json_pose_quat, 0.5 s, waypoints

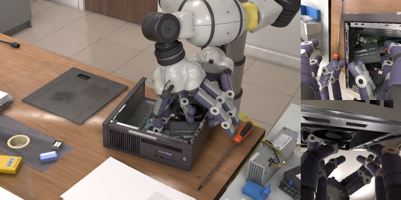R 886 353 107, 79 35 -50, -43 90 -5, 41, tips 30 -32 235, 29 34 235, -29 32 234, -29 -32 234. L 924 363 86, -12 36 -92, 23 -89 -38, 202, tips 30 118 234, 29 -115 234, -29 -116 234, -29 116 234. Camera 1924 925 930, -67 -50 -55, -61 79 2
{"right": {"position": [0.886, 0.353, 0.107], "rotation": [0.493, -0.202, 0.841, 0.089], "gripper": 0.041, "thumb": [0.030, -0.032, 0.235], "index": [0.029, 0.034, 0.235], "middle": [-0.029, 0.032, 0.234], "ring": [-0.029, -0.032, 0.234]}, "left": {"position": [0.924, 0.363, 0.086], "rotation": [0.191, -0.973, -0.127, 0.035], "gripper": 0.202, "thumb": [0.030, 0.118, 0.234], "index": [0.029, -0.115, 0.234], "middle": [-0.029, -0.116, 0.234], "ring": [-0.029, 0.116, 0.234]}}

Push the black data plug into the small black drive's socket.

{"right": {"position": [0.889, 0.350, 0.103], "rotation": [0.492, -0.201, 0.842, 0.087], "gripper": 0.040, "thumb": [0.030, -0.036, 0.236], "index": [0.029, 0.029, 0.233]}, "left": {"position": [0.918, 0.375, 0.072], "rotation": [0.239, -0.963, -0.118, 0.051], "gripper": 0.192, "thumb": [0.027, 0.095, 0.241], "middle": [-0.029, -0.115, 0.234], "ring": [-0.029, 0.113, 0.236]}}
